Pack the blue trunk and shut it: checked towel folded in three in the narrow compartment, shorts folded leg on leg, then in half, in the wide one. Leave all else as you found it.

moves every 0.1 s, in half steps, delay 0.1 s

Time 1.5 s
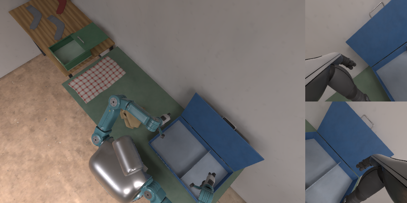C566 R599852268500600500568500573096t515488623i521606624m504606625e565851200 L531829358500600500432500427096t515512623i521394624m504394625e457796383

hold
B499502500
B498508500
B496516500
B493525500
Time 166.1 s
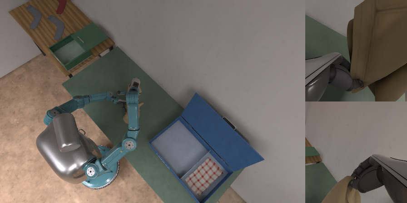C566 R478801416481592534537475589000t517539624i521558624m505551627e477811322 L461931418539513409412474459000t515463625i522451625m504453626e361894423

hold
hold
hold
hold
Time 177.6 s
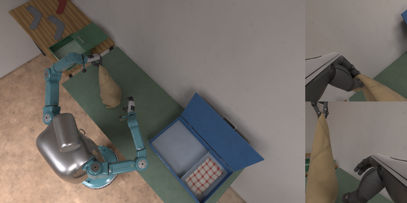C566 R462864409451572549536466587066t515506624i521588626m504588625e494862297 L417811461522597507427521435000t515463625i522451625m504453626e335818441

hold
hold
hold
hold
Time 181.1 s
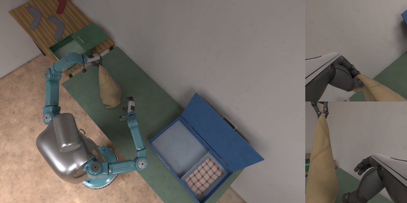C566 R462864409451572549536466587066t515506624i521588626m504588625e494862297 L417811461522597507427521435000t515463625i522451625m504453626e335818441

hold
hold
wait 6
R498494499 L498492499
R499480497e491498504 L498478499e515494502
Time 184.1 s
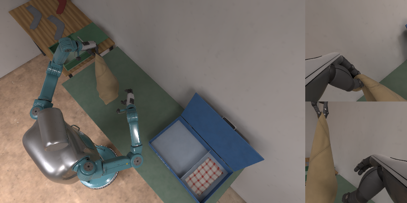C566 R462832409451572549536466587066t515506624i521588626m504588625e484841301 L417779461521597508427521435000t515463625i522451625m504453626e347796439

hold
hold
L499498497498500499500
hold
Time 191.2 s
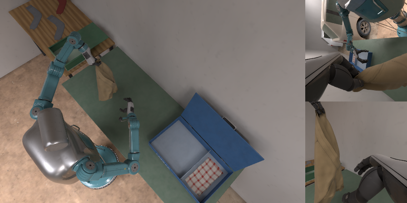C566 R458858404438563546538472588066t515506624i521588626m504588625e478856290 L419793452545583531468483593000t515463625i522451625m504453625e348796439

R496512500 L498504496519524500500e491490499
R497510501499500502500 L500504496517522499500
R498510499 L500504496516522500500e492494498
R498510499499500502500 L499506497513518501500
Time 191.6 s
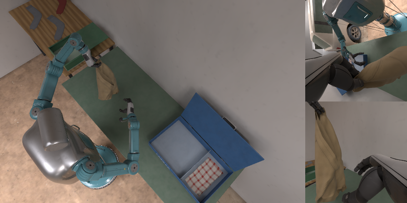C566 R457860404437562546538474589066t515506624i521588626m504588625e477857290 L419795452552579534484470594000t515463625i522451625m504454625e347795439

R498506499 L499502497509512501500
L498500499
hold
hold
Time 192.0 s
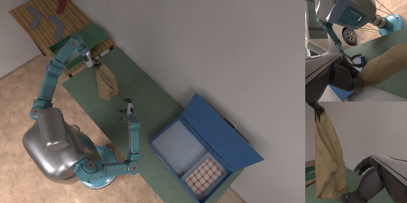C566 R457861403436562545538474589066t515506624i521588626m504588625e477858290 L419795452553577534489467594000t515463625i522451625m504454625e347794439

hold
hold
hold
hold
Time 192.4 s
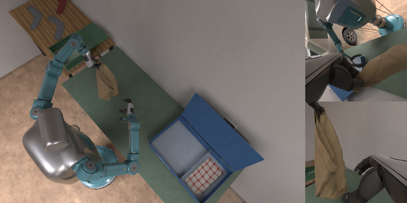C566 R457861403436562545538474589066t515506624i521588626m504588625e477858290 L419795452553578534489467594000t515463625i522451625m504454625e347794439

hold
hold
hold
hold
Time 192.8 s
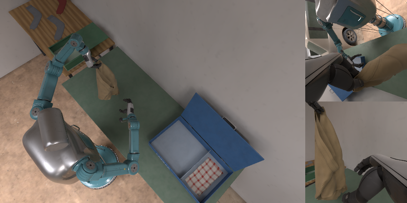C566 R457861403436562545538474589066t515506624i521588626m504588625e477858290 L419795452553578534489467594000t515463625i522451625m504454625e347794439

hold
hold
hold
hold
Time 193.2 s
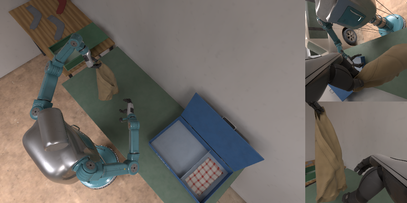C566 R457861403436562545538474589066t515506624i521588626m504588625e477858290 L419795452553578534489467594000t515463625i522451625m504454625e347794439

hold
hold
hold
hold
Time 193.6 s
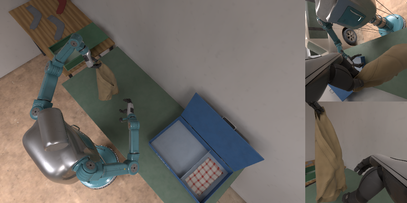C566 R457861403436562545538474589066t515506624i521588626m504588625e477858290 L419795452553578534489467594000t515463625i522451625m504454625e347794439

hold
hold
hold
hold
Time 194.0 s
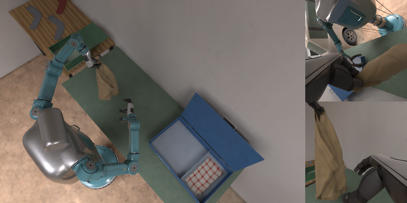C566 R457861403436562545538474589066t515506624i521588626m504588625e477858290 L419795452553578534489467594000t515463625i522451625m504454625e347794439

hold
hold
hold
hold
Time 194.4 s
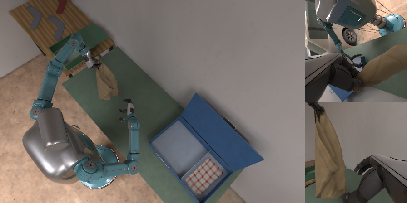C566 R457861403436562545538474589066t515506624i521588626m504588625e477858290 L419795452553578534489467594000t515463625i522451625m504454625e347794439

hold
hold
hold
hold
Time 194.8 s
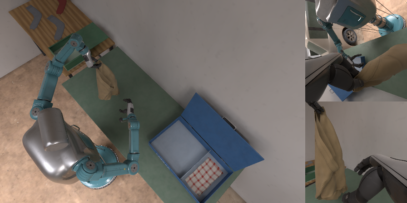C566 R457861403436562545538474589066t515506624i521588626m504588625e477858290 L419795452553578534489467594000t515463625i522451625m504454625e347794439

hold
hold
hold
hold
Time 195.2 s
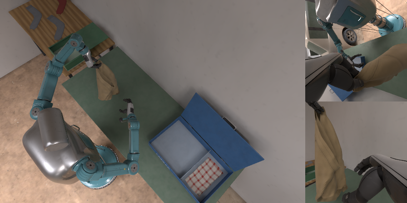C566 R457861403436562545538474589066t515506624i521588626m504588625e477858290 L419795452553578534489467594000t515463625i522451625m504454625e347794439

hold
hold
hold
hold
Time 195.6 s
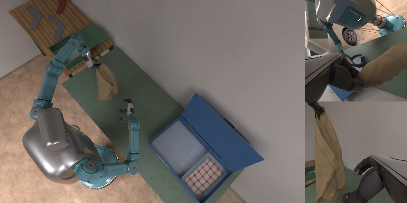C566 R457861403436562545538474589066t515506624i521588626m504588625e477858290 L419795452553578534489467594000t515463625i522451625m504454625e347794439

hold
hold
hold
hold
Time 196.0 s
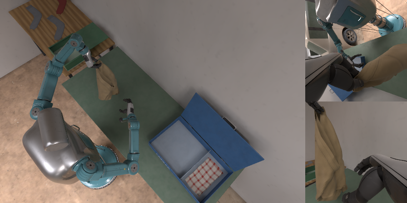C566 R457861403436562545538474589066t515506624i521588626m504588625e477858290 L419795452553578534489467594000t515463625i522451625m504454625e347794439

hold
hold
hold
hold
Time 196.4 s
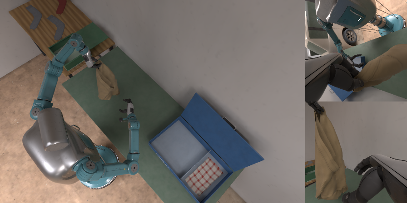C566 R457861403436562545538474589066t515506624i521588626m504588625e477858290 L419795452553578534489467594000t515463625i522451625m504454625e347794439

hold
hold
hold
R501502491500498504500 L501500491502504497500
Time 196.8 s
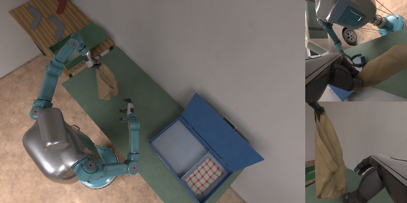C566 R457861403436562545538474589066t515506624i521588626m504588625e477858290 L419795452553578534489467594000t515463625i522451625m504454625e347794439

R502504485500498507500 L499500483503510495500
R504508477500498512500 L499500474503514495500
R506508471501496514500 L500500469504518493500
R507510469501494514500 L499502467504520493500
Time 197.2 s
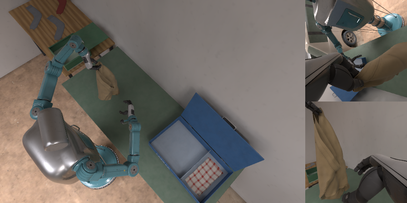C566 R457862399430557544538477590066t515506624i521588626m504588625e476859286 L419795447560574530496465594000t515463625i522451625m504454625e345797440

R507510469501496514500 L499502467504520493500
R507510469500496516500 L499502467502520492500
R505510468500494516500 L501502468502520492500
R506510471500494516500 L501500468502520492500
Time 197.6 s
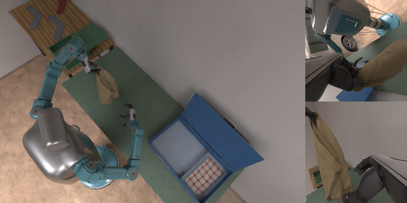C566 R458864392423548542537481591066t515506624i521588626m504588625e475861280 L419796439568570523508462592000t515463625i522451625m504454625e344800440

R506510471500496516500 L501502468504518493500
R505510473499496513500 L500502469504518493500
R504508474500496512500 L499502471504518493500
R503508479501496510500 L499500478503514495500
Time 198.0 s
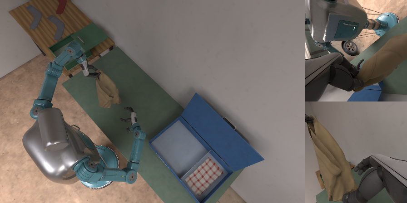C566 R459866386417540539536485592066t515506624i521588626m504588625e473863276 L420796433574566515518459590000t515463625i522451625m504454625e343802441

R504504486500498507500 L499500486500508496500
R501502491 L501500491499504497500
R499500497499500502500 L499500497500502500500
hold
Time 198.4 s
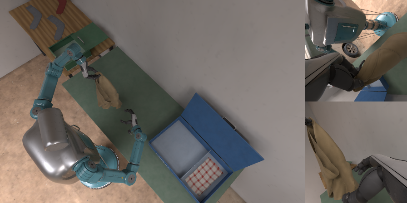C566 R459866384416537539536486592066t515506624i521588626m504588625e472864275 L420796430576564513520459589000t515463625i522451625m504454625e343803441

L500498500
R500500500
hold
hold
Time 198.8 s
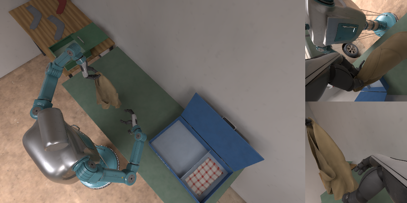C566 R459866384415537539536486592066t515506624i521588626m504588625e472864275 L420796430576564512521459589000t515463625i522451625m504454625e343803441

hold
hold
hold
hold
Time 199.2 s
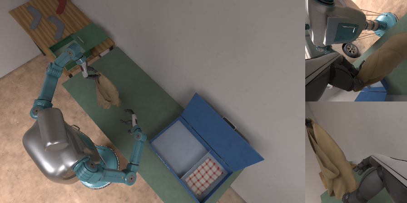C566 R459866384415537539536486592066t515506624i521588626m504588625e472864275 L420796430576564513521459589000t515463625i522451625m504454625e343803441

hold
hold
hold
hold
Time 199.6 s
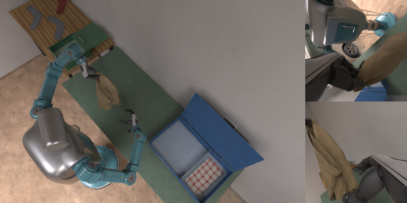C566 R459866384415537539536486592066t515506624i521588626m504588625e472864275 L420796430576564513521459589000t515463625i522451625m504454625e343803441

hold
hold
hold
hold
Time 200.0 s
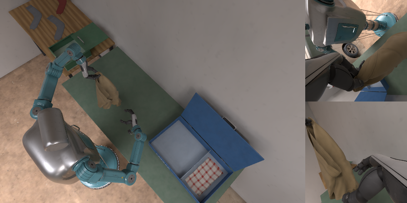C566 R459866384416537539536486592066t515506624i521588626m504588625e472864275 L420796430576564513521459589000t515463625i522451625m504454625e343803441

hold
hold
hold
hold
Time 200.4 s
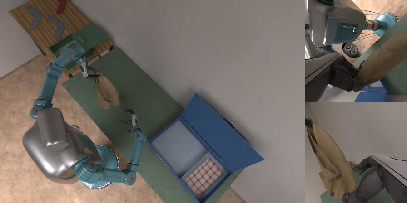C566 R459866384416537539536486592066t515506624i521588626m504588625e472864275 L420796430576564513521459589000t515463625i522451625m504454625e343803441

hold
hold
hold
hold
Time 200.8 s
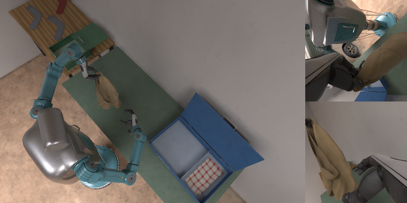C566 R459866384416537539536486592066t515506624i521588626m504588625e472864275 L420796430576564513521459589000t515463625i522451625m504454625e343803441

hold
hold
hold
hold
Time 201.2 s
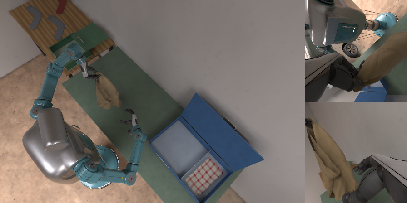C566 R459866384416537539536486592066t515506624i521588626m504588625e472864275 L420796430576564513521459589000t515463625i522451625m504454625e343803441

hold
hold
hold
hold
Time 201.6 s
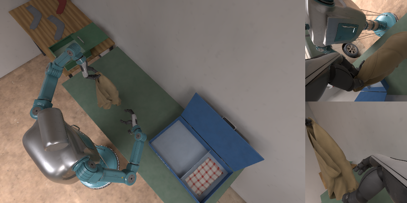C566 R459866384416537539536486592066t515506624i521588626m504588625e472864275 L420796430576564513521459589000t515463625i522451625m504454625e343803441

hold
hold
hold
hold
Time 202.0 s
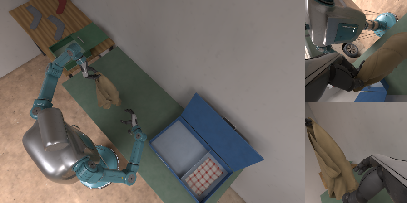C566 R459866384416537539536486592066t515506624i521588626m504588625e472864275 L420796430576564513521459589000t515463625i522451625m504454625e343803441

hold
hold
hold
hold
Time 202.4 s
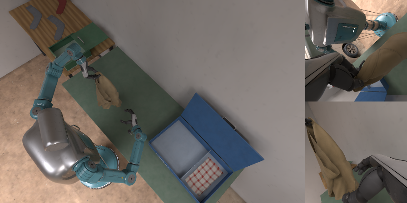C566 R459866384416537539536486592066t515506624i521588626m504588625e472864275 L420796430576564513521459589000t515463625i522451625m504454625e343803441

hold
hold
hold
hold
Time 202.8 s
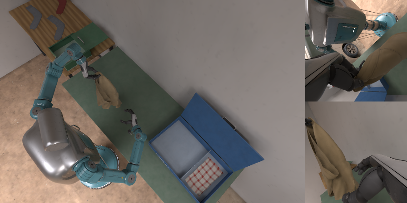C566 R459866384416537539536486592066t515506624i521588626m504588625e472864275 L420796430576564513521459589000t515463625i522451625m504454625e343803441

hold
hold
hold
hold
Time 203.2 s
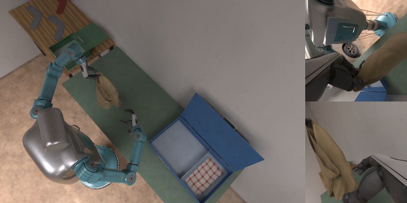C566 R459866384416537539536486592066t515506624i521588626m504588625e472864275 L420796430576564513521459589000t515463625i522451625m504454625e343803441

hold
hold
hold
hold
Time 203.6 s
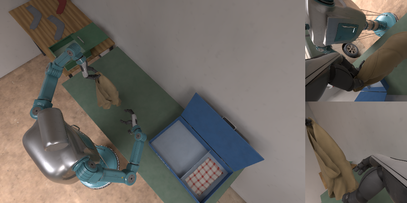C566 R459866384416537539536486592066t515506624i521588626m504588625e472864275 L420796430576564513521459589000t515463625i522451625m504454625e343803441

hold
hold
hold
hold
hold
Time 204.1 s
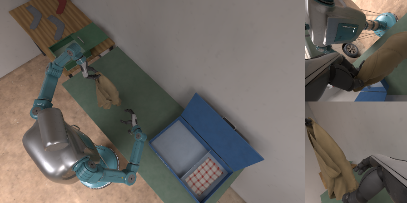C566 R459866384416537539536486592066t515506624i521588626m504588625e472864275 L420796430576564513521459589000t515463625i522451625m504454625e343803441

hold
hold
hold
hold
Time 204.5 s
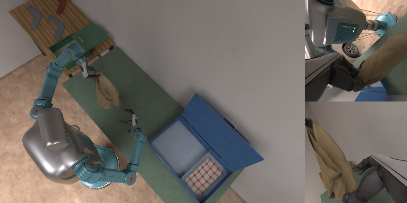C566 R459866384416537539536486592066t515506624i521588626m504588625e472864275 L420796430576564513521459589000t515463625i522451625m504454625e343803441

hold
hold
hold
hold
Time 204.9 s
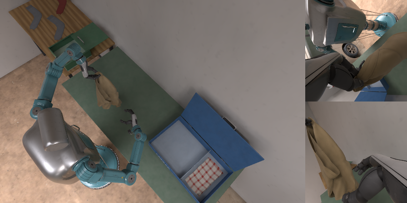C566 R459866384416537539536486592066t515506624i521588626m504588625e472864275 L420796430576564513521459589000t515463625i522451625m504454625e343803441

hold
hold
hold
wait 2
R495508509501502503500
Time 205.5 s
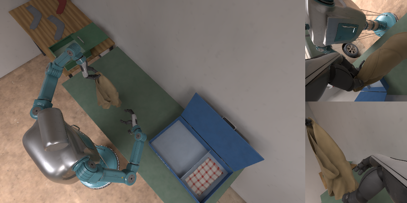C566 R459866384416537539536486592066t515506624i521588626m504588625e472864275 L420796430576564513521459589000t515463625i522451625m504454625e343803441

R489516519501504505500
R481526528503506511500
R480532534503506514500
R477534538503508514500
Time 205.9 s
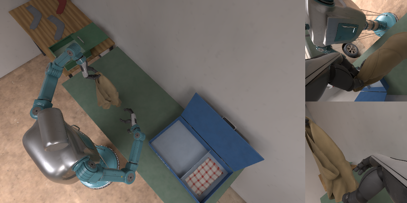C566 R457870389415531542540487591066t515506624i521588626m504588625e468868279 L420796430576564513521459589000t515463625i522451625m504454625e343803441

R477534538502510513500
R476534537502508513500
R476532537505508512500
R479532536505508512500
